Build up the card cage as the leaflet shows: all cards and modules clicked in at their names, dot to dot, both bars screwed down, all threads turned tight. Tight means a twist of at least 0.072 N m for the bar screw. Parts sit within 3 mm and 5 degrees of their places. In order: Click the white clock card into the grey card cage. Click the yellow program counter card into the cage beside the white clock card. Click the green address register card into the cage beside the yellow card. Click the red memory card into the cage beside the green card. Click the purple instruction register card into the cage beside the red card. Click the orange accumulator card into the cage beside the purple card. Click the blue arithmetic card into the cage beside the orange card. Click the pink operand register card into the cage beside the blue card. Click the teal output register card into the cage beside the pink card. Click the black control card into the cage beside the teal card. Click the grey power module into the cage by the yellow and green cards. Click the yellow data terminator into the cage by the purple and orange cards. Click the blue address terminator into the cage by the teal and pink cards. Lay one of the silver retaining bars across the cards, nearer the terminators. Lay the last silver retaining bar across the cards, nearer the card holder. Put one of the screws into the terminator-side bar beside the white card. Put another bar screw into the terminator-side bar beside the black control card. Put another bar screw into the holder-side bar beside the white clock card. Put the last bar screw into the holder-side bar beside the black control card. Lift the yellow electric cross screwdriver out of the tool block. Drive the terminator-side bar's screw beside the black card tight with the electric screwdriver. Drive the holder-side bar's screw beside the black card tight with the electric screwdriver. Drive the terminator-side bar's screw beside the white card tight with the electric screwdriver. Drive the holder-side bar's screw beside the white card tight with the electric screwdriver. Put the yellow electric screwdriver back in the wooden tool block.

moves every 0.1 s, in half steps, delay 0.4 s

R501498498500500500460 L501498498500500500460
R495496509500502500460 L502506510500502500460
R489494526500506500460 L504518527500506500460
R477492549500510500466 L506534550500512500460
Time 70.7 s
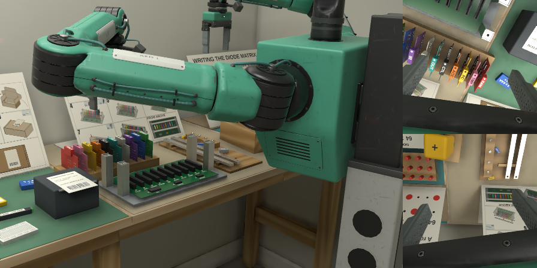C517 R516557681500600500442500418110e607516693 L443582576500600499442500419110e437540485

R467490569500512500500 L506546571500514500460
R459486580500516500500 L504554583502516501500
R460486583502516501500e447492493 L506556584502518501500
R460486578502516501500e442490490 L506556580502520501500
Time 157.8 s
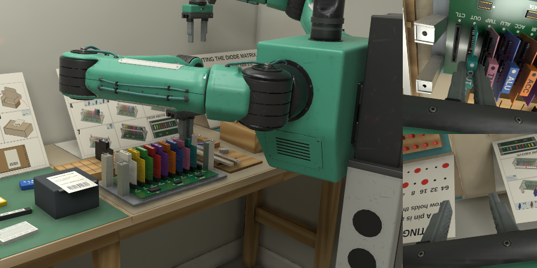C517 R499553713500600500426500432050e588515690 L493614599500600500426500433011e438551525

L499512497
L499500497
L500496496
hold
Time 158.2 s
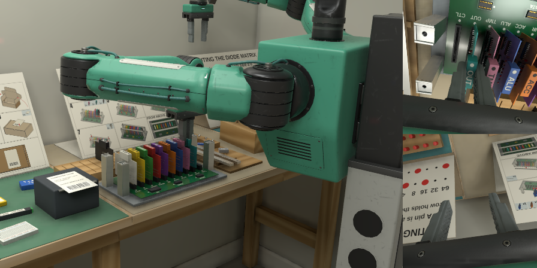C517 R499552712500600500426500432050e588515690 L493615599500600500426500433011e438552525

hold
hold
L499498497500500500510
L499496497500500500507
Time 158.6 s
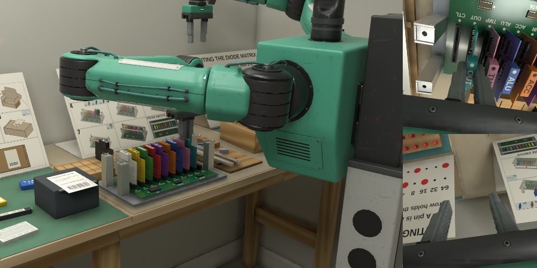C517 R499553713500600500426500432050e588515690 L493615599500600500426500433011e438552525

L499476497
L496456498
L476458499
L449472499
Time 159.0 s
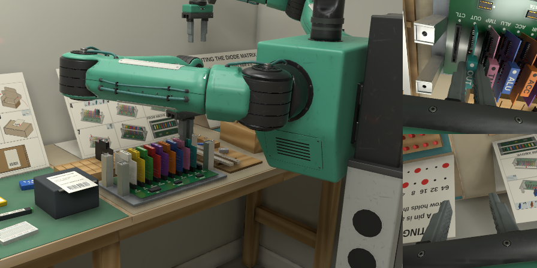C517 R499552713500600500426500432050e588515690 L493615599500600500426500433020e438552525

L420492499
L401504501500502500500
L390510500e492504455
L389510501499502502500
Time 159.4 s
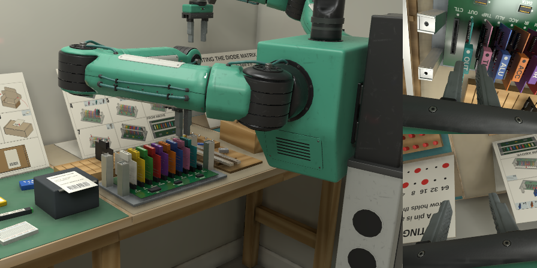C517 R499553713500600500426500432050e588515690 L490608599500600500426500433018e438548524

L389508501501502503500
L389508501501502503500
L389508501501502503500
L396510501499502502500
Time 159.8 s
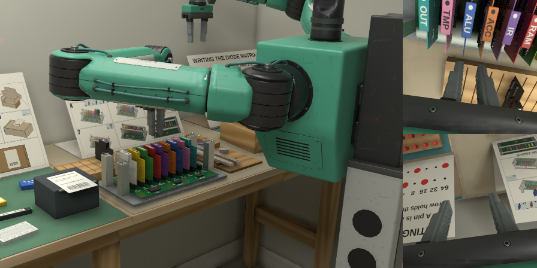C517 R499553713500600500426500432050e588515690 L466609599501600499425500434018e435549512

L415508499499502502500
L442504499
L470500501
hold
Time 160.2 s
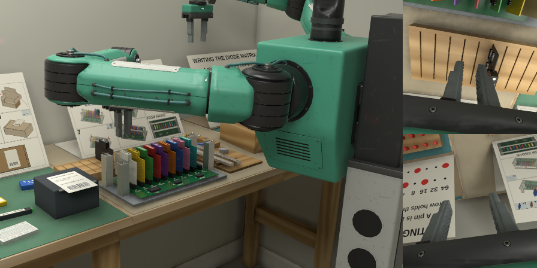C517 R499552713500600500426500432050e588515690 L445611600500600499424499435018e435550508

hold
hold
L501498498
hold
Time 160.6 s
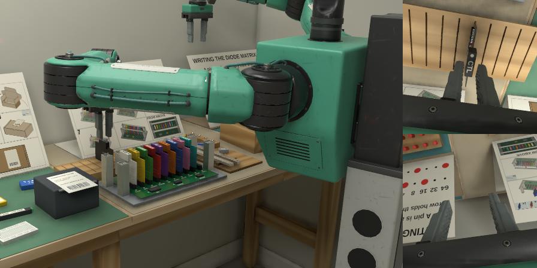C517 R499553713500600500426500432050e588515690 L434612600499600499424499436018e435552507

L499504497
L500518496500498500500
L500528496
L499532497
L499524497
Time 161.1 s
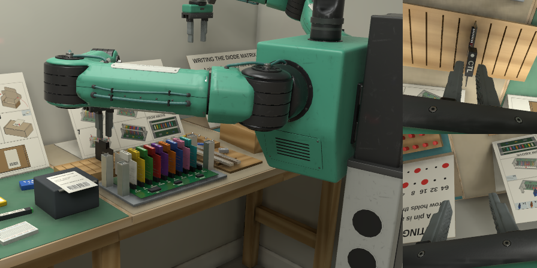C517 R499553713500600500426500432050e588515690 L434612600499600499424499436018e435552507

L501510498
hold
L503498499503498499482
hold
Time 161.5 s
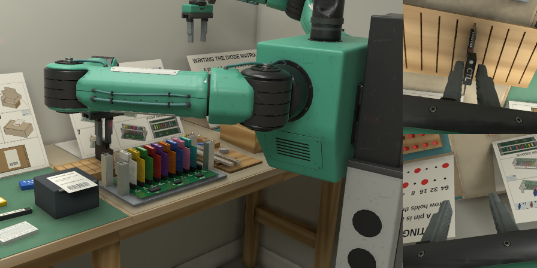C517 R499553713500600500426500432050e588515690 L434618599499600499424498435018e435554507

L501500498500500500500
hold
L501496498
L501474498
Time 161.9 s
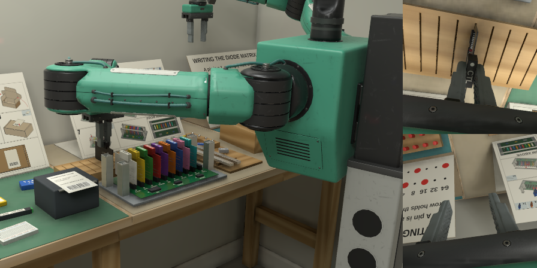C517 R499553713500600500426500432050e588515690 L434619599500600499425499434011e435555507

L501446498
L504414497e502456501
L508394497
L528392499
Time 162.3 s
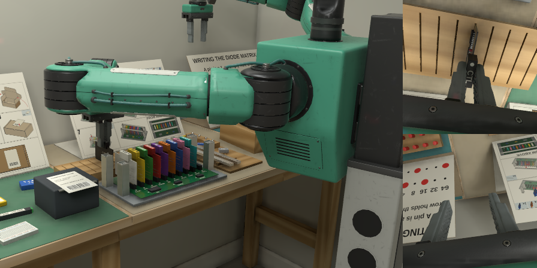C517 R499553713500600500426500432050e588515690 L434618599499600499424499435011e435555507

L551406501
L578434502
L601466500501498498500
L613488499
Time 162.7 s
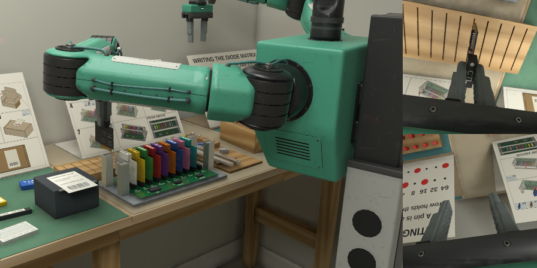C517 R499552713500600500426500432050e589515690 L435600599499600499424499434011e435547506

L614496502e506490532
L615500503e508486540
L614502500
L614502500
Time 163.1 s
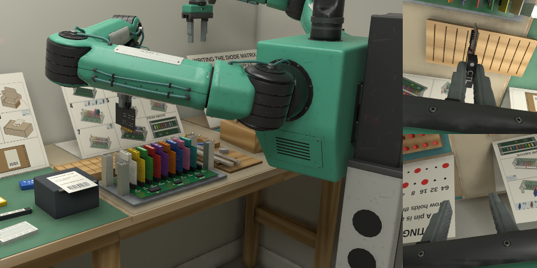C517 R499553713500600500426500432050e588515690 L452589600499600500425499434011e436540509

L614504500
L603520501
L588544500501498498500
L555574497e508532538
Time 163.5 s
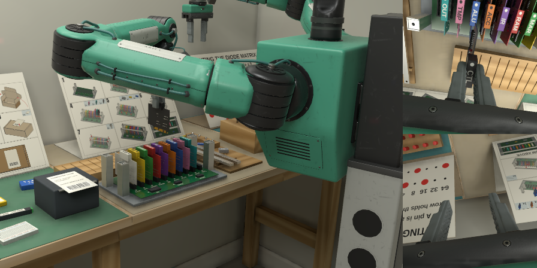C517 R499553713500600500426500432050e588515690 L479589602499600500425499434011e438537519

L524592497
L506582496
L502560496
L499530497
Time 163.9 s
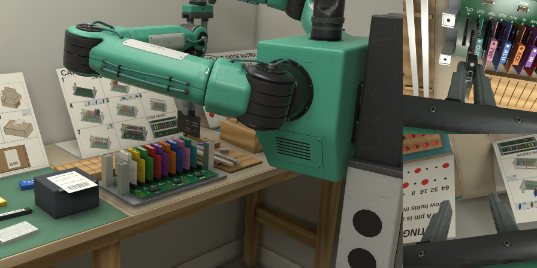C517 R499553713500600500426500432050e588515690 L497595602500600500426500433011e440538528

hold
hold
hold
L499494502
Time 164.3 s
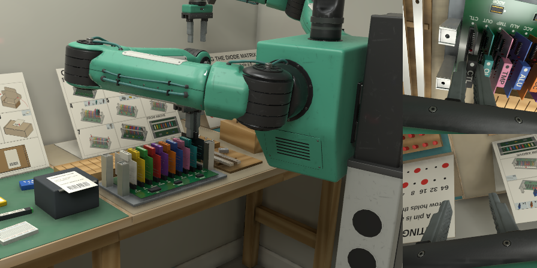C517 R499553713500600500426500432050e588515690 L498611602500600500426500433011e440547531

L499492506
L500496504
L502504501
L501512498
L499514497
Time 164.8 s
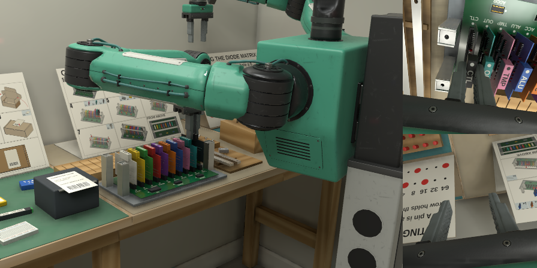C517 R499553713500600500426500432050e588515690 L498611602500600500426500433011e440547531

L499518497
L499520497
L501522498
L499524497
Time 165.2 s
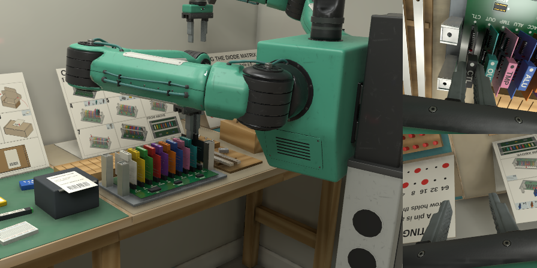C517 R499553713500600500426500432050e588515690 L498612603500600500426500433011e440548532

L499526497
L499524497498500499500
L499510497
L499498497
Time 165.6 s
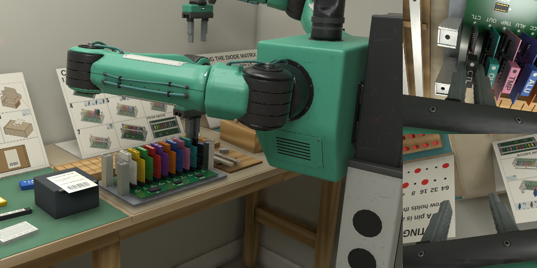C517 R499552713500600500426500432050e588515690 L498614603500600500426500433011e440549532

L499496497
hold
hold
hold
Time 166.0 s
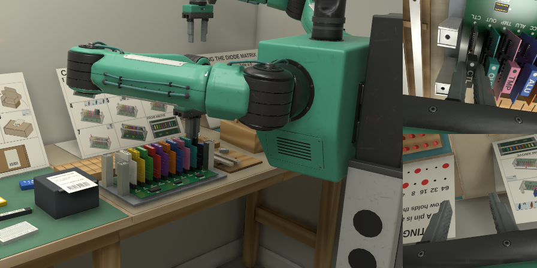C517 R499553713500600500426500432050e588515690 L498614603500600500426500433011e440549532

L499496497500500500510
L499494497500500500507
L502478496
L500458496
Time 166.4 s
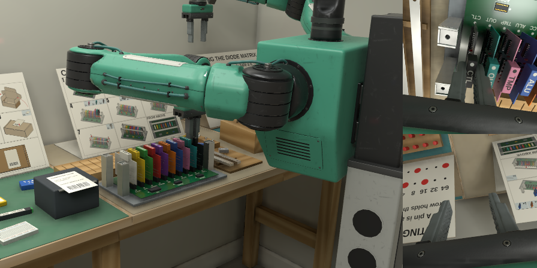C517 R499552713500600500426500432050e588515690 L498614603500600500426500433011e440549532

L502450496
L503456499
L501474498
hold
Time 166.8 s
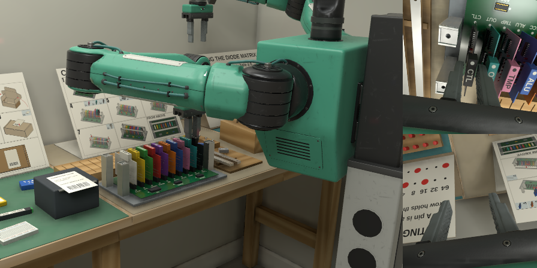C517 R499553713500600500426500432050e588515690 L498613604500600500426500433018e440549532

hold
hold
B499497500
B495487500
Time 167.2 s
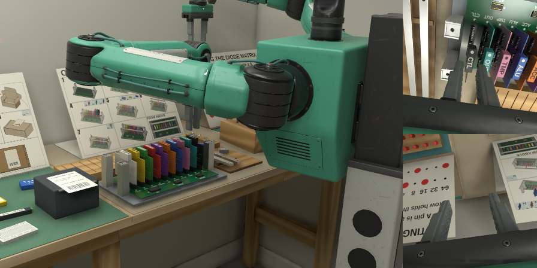C517 R499553713500600500426500432050e588515690 L498604604500600500426500433018e440544531

B489472500
B483459500
B480450500
B479446500
